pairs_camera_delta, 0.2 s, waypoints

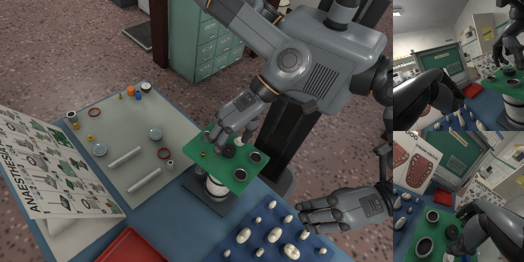R 82 29 592, -7 63 77, -90 29 -32, 53, tips 17 7 124, 27 88 126, 6 66 117, -13 40 66. L 223 163 519, -61 37 70, 74 -5 67, 0, tips 16 -38 123, 24 -49 124, 6 -50 124, -13 -51 121. Base. Camera 723, 7 -63 -77

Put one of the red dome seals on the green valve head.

R: position x=+0 y=+1 z=+1 grip=+15 thumb thumb_x=+0 thumb_y=-21 thumb_z=-2 index index_x=+2 index_y=+17 index_z=-2 middle middle_x=+0 middle_y=-23 middle_z=-41 ring ring_x=+0 ring_y=+0 ring_z=+0 | L: position x=+0 y=+0 z=+0 rotation rx=-0.1 ry=+0.0 rz=+0.1 thumb thumb_x=+0 thumb_y=-3 thumb_z=-1 index index_x=+0 index_y=-3 index_z=+0 middle middle_x=+0 middle_y=+0 middle_z=-1 ring ring_x=-1 ring_y=-1 ring_z=+0 | base forward=+0 left=+0 turn_left=+0.0
